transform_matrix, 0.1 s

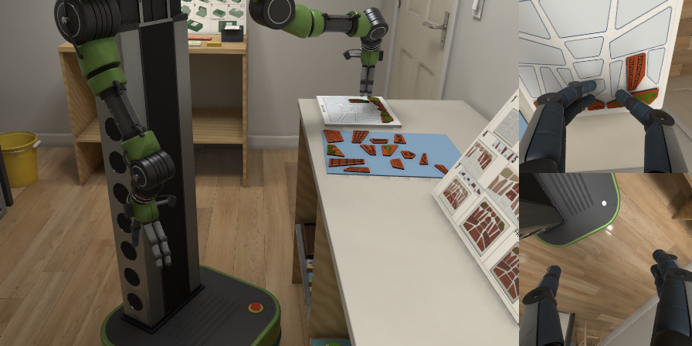R 57 -218 651, 12 -9 -99, 94 -32 14, 126, tips 0 -75 146, 12 74 147, -12 74 147. L 281 615 890, 0 0 -100, -31 95 0, 27, tips 0 23 145, 12 -21 146, -12 -22 146. Base. Camera 804 -941 1347, -46 77 -43, 85 52 1
right matrix: 0.326 0.938 0.118 0.057 0.944 -0.317 -0.090 -0.218 -0.047 0.141 -0.989 0.651; gripper: 0.126; thumb: 0.000 -0.075 0.146; index: 0.012 0.074 0.147; middle: -0.012 0.074 0.147
left matrix: -0.950 -0.312 -0.002 0.281 -0.312 0.950 0.004 0.615 0.000 0.005 -1.000 0.890; gripper: 0.027; thumb: 0.000 0.023 0.145; index: 0.012 -0.021 0.146; middle: -0.012 -0.022 0.146
base: 0.000 0.000 0.000

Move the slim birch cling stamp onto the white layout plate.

right matrix: 0.326 0.938 0.117 0.057 0.944 -0.317 -0.089 -0.218 -0.046 0.140 -0.989 0.651
left matrix: -1.000 0.006 -0.001 0.338 0.006 1.000 0.004 0.550 0.001 0.004 -1.000 0.890; index: 0.012 -0.021 0.147
